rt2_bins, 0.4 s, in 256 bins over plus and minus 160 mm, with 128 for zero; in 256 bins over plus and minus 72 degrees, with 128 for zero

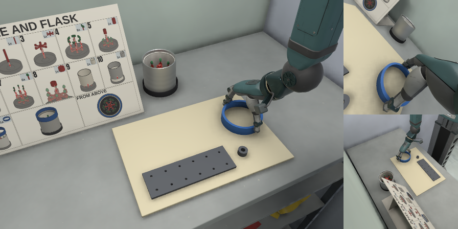R 498 20 29, 0 0 -100, 100 1 0, 96, tips 15 -16 120, 22 106 124, 4 105 125. Base. Camera 131 447 573, 61 -34 -72, -50 -87 -1

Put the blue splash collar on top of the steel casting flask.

0 128 127 133 128 128 128 9 128 128 128 128 128 128 128 128 128 128 128 128
